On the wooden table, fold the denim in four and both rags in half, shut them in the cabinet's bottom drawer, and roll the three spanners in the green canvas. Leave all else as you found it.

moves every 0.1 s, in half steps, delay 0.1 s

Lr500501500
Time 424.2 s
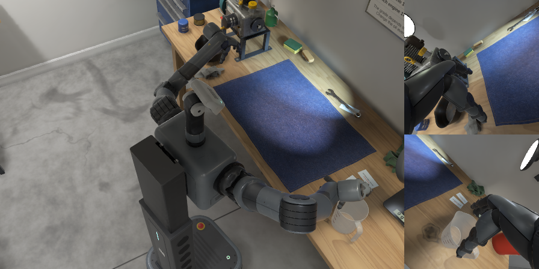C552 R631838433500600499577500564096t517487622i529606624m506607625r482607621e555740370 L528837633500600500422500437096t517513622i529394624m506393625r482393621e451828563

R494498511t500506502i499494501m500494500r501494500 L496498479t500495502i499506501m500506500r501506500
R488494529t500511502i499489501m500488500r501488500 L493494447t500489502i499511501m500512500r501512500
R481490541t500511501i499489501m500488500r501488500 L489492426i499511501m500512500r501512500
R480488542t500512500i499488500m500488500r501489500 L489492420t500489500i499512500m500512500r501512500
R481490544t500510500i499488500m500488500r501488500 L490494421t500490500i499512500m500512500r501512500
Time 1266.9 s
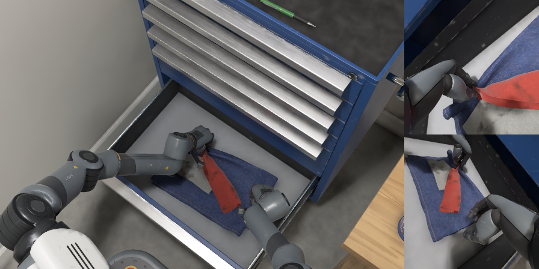C566 R524906362487596475497525597030t516524623i526570625m506570625r485571621e538792286 L483921420498600497438497422000t517462624i524447626m506448626r487452621e408817365

L501500502t500505499i501490500m500493498r499492500
L501500502t500507500i501495498m500494499r499493500
L503500501t500504500i500497498m500497499
L503500501m500499500
L502500504t500503500i500497500m500497500r500496500
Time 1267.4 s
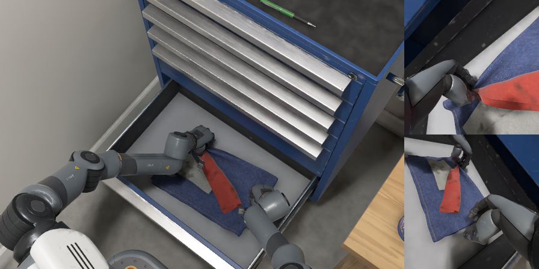C566 R524906362487596475497525597030t516524623i526570625m506570625r485571621e538792286 L483921421498600497438497422012t517467623i525438624m506439624r486440621e410818364

L502500504t500509501i501492501m500492501r499491500
L504500503t500509500m500491500r499491500
L504500503t500507500
L504500504m500497500
L503500505501498497500
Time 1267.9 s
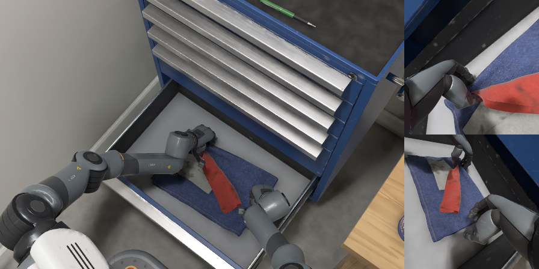C566 R524906362487596475497525597030t516524623i526570625m506570625r485571621e538792286 L484921422498600497438497422028t517475624i526431625m506431624r485431621e411817364

L502500504
L502500504
L504498504t500503500i500497500m500498500r500497500
L504498503502502499500t500508500i501492500m500492500r499492500
L502500504t500512500i501488500m500488500r499488500
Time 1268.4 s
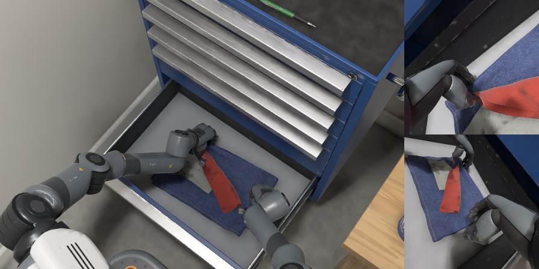C566 R524906362487596475497525597030t516524623i526570625m506570625r485571621e538792286 L485921423499600498439498421031t517477623i526430625m506429625r485429621e413818363

L502500504502500499500
L504498503
L502500504502500499500
L503500505
L504498503502500499500
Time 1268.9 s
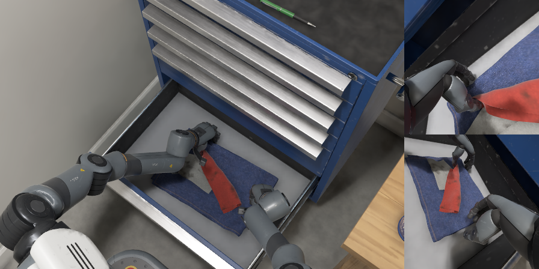C566 R524906362487596475497525597030t516524623i526570625m506570625r485571621e538792286 L486921424500600499438499421054t516488623i527418625m506418625r484418621e415818362

L504498503
L502500504502500499500
L504498504t500502500i500498500m500498500r500498500
L502498504501500497500t500508500i501493500m500493500r499493500
L502498504503500496500t500510500i501490500m500490500r499490500
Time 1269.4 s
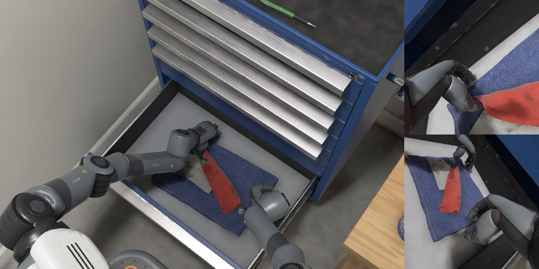C566 R524906362487596475497525597030t516524623i526570625m506570625r485571621e538792286 L487921425501600501438501422056t516489623i527417625m506417625r484417621e416818361

L502498504504498498500
L504498503504500498500
L504498503
L502498504504500498500
L504496504503500496500
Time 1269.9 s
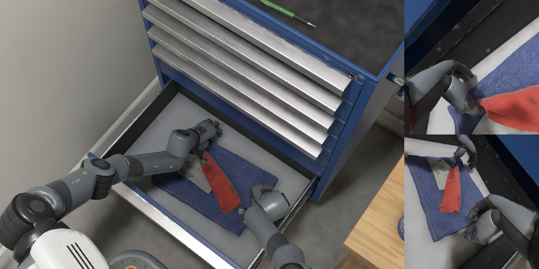C566 R524906362487596475497525597030t516524623i526570625m506570625r485571621e538792286 L487921426503600503438504421074t516498623i528408625m506407625r483408621e417819360

L502498504503500496500
hold
hold
hold
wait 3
L498498501
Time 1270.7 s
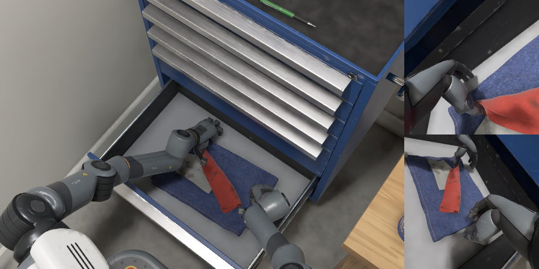C566 R524906362487596475497525597030t516524623i526570625m506570625r485571621e538792286 L488920427505600505438507422074t516499623i528408625m506407625r483408621e418820359

hold
hold
hold
hold
L501498497502500499500t501498500i500501500r500504500
L500494496504500498500t501493501i500504501m500502500r501506500
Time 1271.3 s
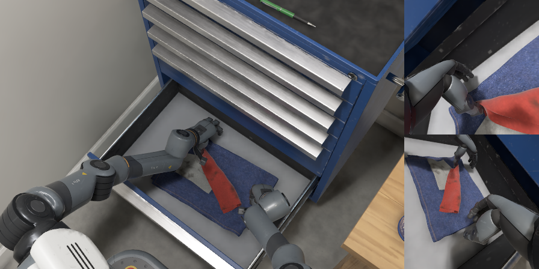C566 R524906362487596475497525597030t516524623i526570625m506570625r485571621e538792286 L488920427505600505438507421074t516499623i528408625m506407625r483408621e417820359

L498492496504500498500t500498500i500501500m500501500r500503500
L499490498504500498500t500492500i500505500m500503500r500504500
L498494496t500500499i500500499r500502500
L496498496502500499500t500497500i499505500m500507500r500505500
L496498496t500496500i500505500m500510500r500505500
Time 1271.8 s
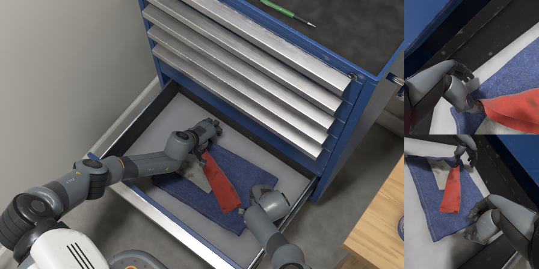C566 R524906362487596475497525597030t516524623i526570625m506570625r485571621e538792286 L488918426506599508439510422065t517492623i527412625m506410625r484414621e411821360

L497498495501500497500t500495500i499506500m500505500r500505500
L497498495i500505500m500505500
L496500496t500493500i500504500r500505500
L497500495t501481498i499511499m500507499r500505500
L497498495502500499500t500497500i500504500m500504500r500503500
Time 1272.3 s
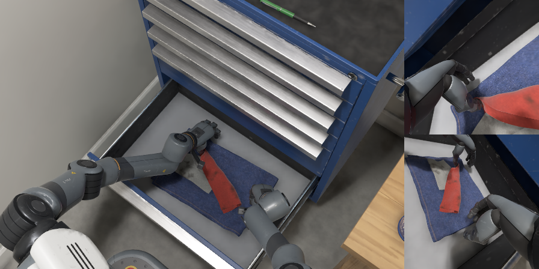C566 R524906362487596475497525597030t516524623i526570625m506570625r485571621e538792286 L487918425507599509439511422052t517487623i527419625m506419625r484420621e409821360

L496498496t500497500i500505500m500505500r500505500
L496500496t499500501i500504501m500504501r500505500
L497502495t500498500m500505500r500505500
L497500495t500497500i500504500m500505500r500504500
L497500495t501494499i500504499m500503499r501506500
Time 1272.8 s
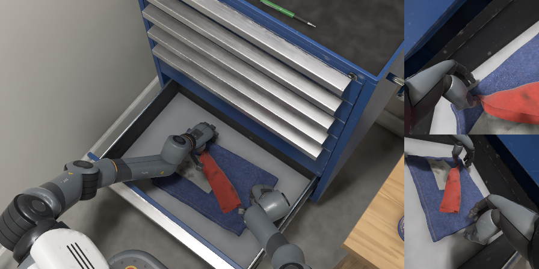C566 R524906362487596475497525597030t516524623i526570625m506570625r485571621e538792286 L486918423507599510439512422035t517478624i526428625m506426625r485427621e406822360

L497500495t501488498i499507498m500504499r501506500
L497500495t500501500i500501500m500501500r500502500
L496500496t500496500i500504500m500502500r500504500
Lt499503501i500499501
L498502496498500501500t500498500i500504500m500504500r500505500
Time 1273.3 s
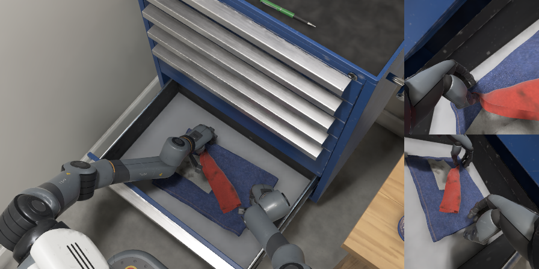C566 R524906362487596475497525597030t516524623i526570625m506570625r485571621e538792286 L485918422507599510439512422024t517472623i525433624m506431624r486434621e404822360

L498502496t500498500i500504500m500504500
L498500496t500497500m500504500
L496500496m500504500
L497502495498500501500t500492498i500504499m500502499r500503500
L498502496t502481493i499511496m500505498r500504500
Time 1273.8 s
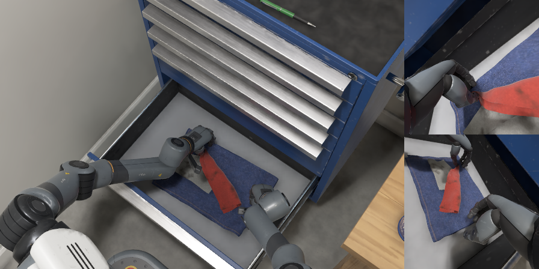C566 R524906362487596475497525597030t516524623i526570625m506570625r485571621e538792286 L484918421507599509439511422016t517469623i525438624m506436624r486438621e403822360

L499500498t500498501i500503501m500504501r500502500
L497502499499500503500i500501501m500503501r500502500
L497502499t499506504m500502502
L499502498498500501500t500497499i500503499m500502499r500505500
L498504496496500502500t502481493i499511496m500506497r501506500
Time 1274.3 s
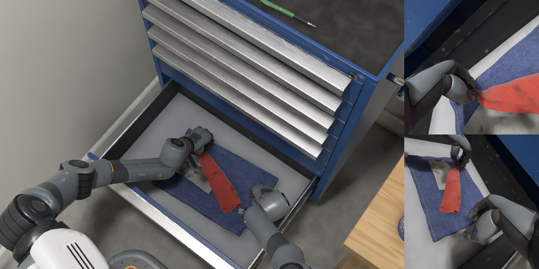C566 R524906362487596475497525597030t516524623i526570625m506570625r485571621e538792286 L484919420506600508439510422008t517465624i524442624m506440625r486441621e403822360

L499502498t500499500i500500501m500502500r500500499
L497502499498500501500t499504502r500498500
L498500501498500501500t500506502i500497501
L500500500
Lt500501500r500499500
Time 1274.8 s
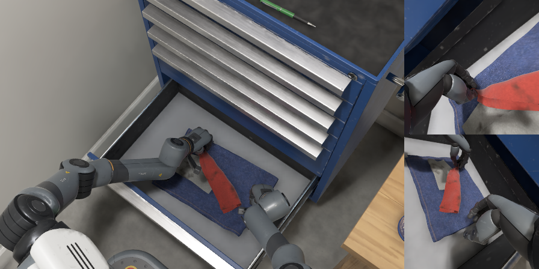C566 R524906362487596475497525597030t516524623i526570625m506570625r485571621e538792286 L483919420505600505438507421005t517464624i524443625m506443625r487443621e403821361

hold
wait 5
L499498498t500505500i500495500m500494500r500495500
Lt500508500i501492500m500492500r499492500
L496498497
L496498496m500496500
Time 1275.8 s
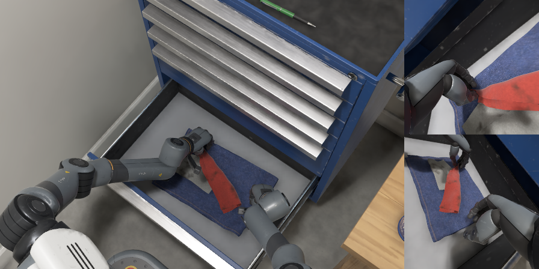C566 R524906362487596475497525597030t516524623i526570625m506570625r485571621e538792286 L483919420504600505438507422013t517468624i525438625m506438625r486438621e403821361

L496498497i500499500
L498498496
L496498497
L496498497t500503500i500498500m500497500r500498500
L496498497t500508500i501492500m500492500r499492500
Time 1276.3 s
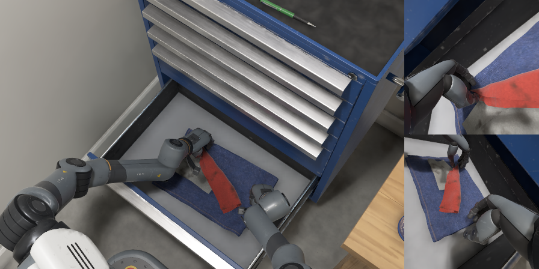C566 R524906362487596475497525597030t516524623i526570625m506570625r485571621e538792286 L482919419504600505438507422021t517472623i525434625m506434625r486434621e400821361

L496498497t500509500i501491500m500491500r499491500
L496500497
L498500496
L498500496
L496500497
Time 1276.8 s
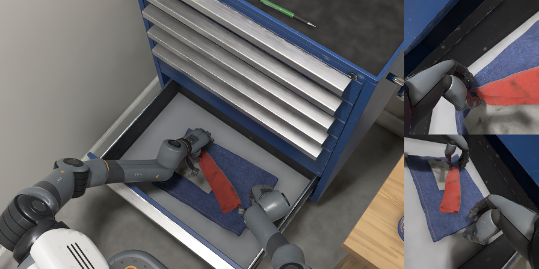C566 R524906362487596475497525597030t516524623i526570625m506570625r485571621e538792286 L481919418504600505438507422039t516481623i526425625m506425625r485425621e399822361

L496502496
hold
L497504499
L499506498
L499508498
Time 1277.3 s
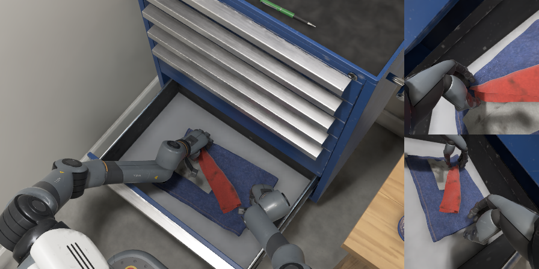C566 R524906362487596475497525597030t516524623i526570625m506570625r485571621e538792286 L481919417504600505438507422040t516481623i526425625m506425625r485425621e398822361

L500508500
L500508500
L500508500
L500508500
L502506499
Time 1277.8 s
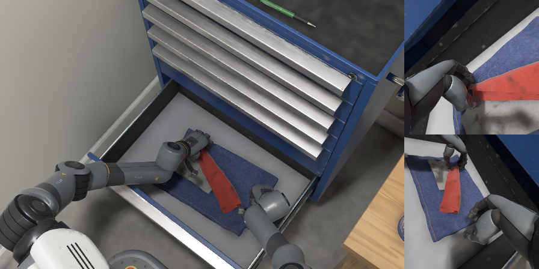C566 R524906362487596475497525597030t516524623i526570625m506570625r485571621e538792286 L480921417504600505438507421040t516481623i526425625m506425625r485425621e400823359

L500504500
hold
hold
hold
L500494500497500504500t500503500i500497500m500497500r500497500
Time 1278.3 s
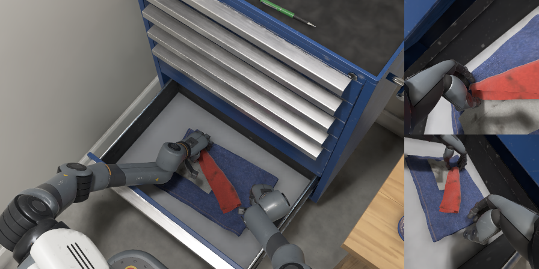C566 R524906362487596475497525597030t516524623i526570625m506570625r485571621e538792286 L481922417504600505438507422040t516481623i526425625m506425625r485425621e401823359

L498492501494500505500
L498492501494500505500i500498500r500498500
L499492498494500505500t500502500i500498500r500499500e498482523
L498494496496500504500t500507500i501493500m500493500r499493500
L497498495t500509500i501492500m500492500r499492500
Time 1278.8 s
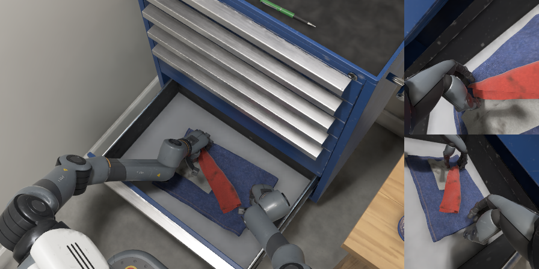C566 R524906362487596475497525597030t516524623i526570625m506570625r485571621e538792286 L480920417500600501438500421046t516484623i526422625m506422625r485422621e401820363

L496500496500500500500
L496502497502500499500
L498502496
L500500496r500499500
L498500496
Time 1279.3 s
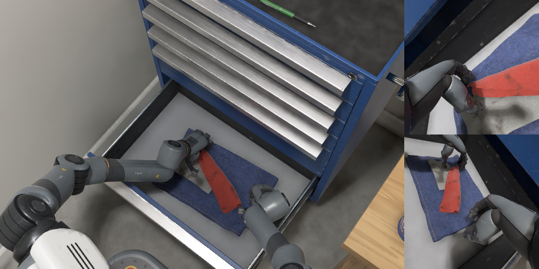C566 R524906362487596475497525597030t516524623i526570625m506570625r485571621e538792286 L479921415500600501438501421062t516493623i527415625m506414625r484415621e399820363

L498500496502500499500
L498502496
L499506498501500497500
L499506498503500496500
L497506499
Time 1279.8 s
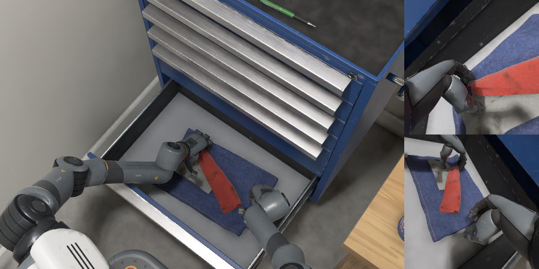C566 R524906362487596475497525597030t516524623i526570625m506570625r485571621e538792286 L479922415502600503438503421062t516493623i527415625m506414625r484414621e399821361

L500504500502500499500
L500504500502500499500
L500504500502500499500
hold
hold
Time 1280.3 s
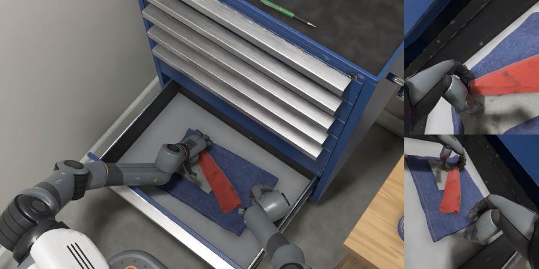C566 R524906362487596475497525597030t516524623i526570625m506570625r485571621e538792286 L479923415502600504438505422062t516493623i527415625m506414625r484414621e399822360

hold
Lt501494500i500505500m500505500r500505500
L502498504
Li500505500m500505500
L504500503501500497500t500495500i500505500m500505500r500505500
L502500504t500496500m500505500r500505500
L502500504500500500500t500501500i500501500m500501500
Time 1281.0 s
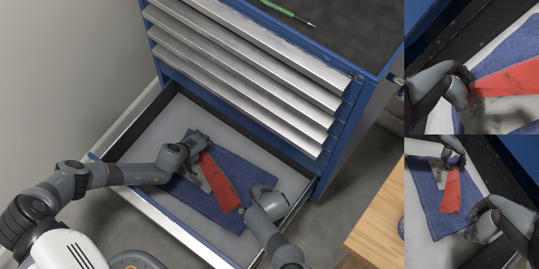C566 R524906362487596475497525597030t516524623i526570625m506570625r485571621e538792286 L479923416503600504438506422049t517486623i526421625m506421625r484420621e400823360

L504500503t500493500i500504500m500502500r501506500
L504500503t500499500i500501500r500501500
Lt500494500i500503500m500503500r500504500
L504500503t501488498i499508499m500506499r500505500
L504500503t500496500i500505500m500505500
